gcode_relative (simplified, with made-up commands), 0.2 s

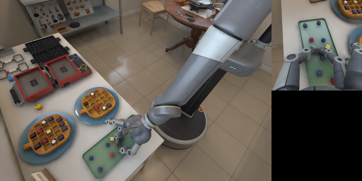R 710 -137 29, 56 -33 -76, -44 -89 7, 12, tips 0 -19 176, 30 112 167, 0 17 179, -30 113 166. Camera 823 -2 635, -51 -34 -79, -60 80 5

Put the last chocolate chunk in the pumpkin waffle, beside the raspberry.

G91 G1 X0.3 Y0.2 Z6.7 A0.0 B0.0 C0.0 S0.0
M100 (ring) 0.0 -3.7 2.4
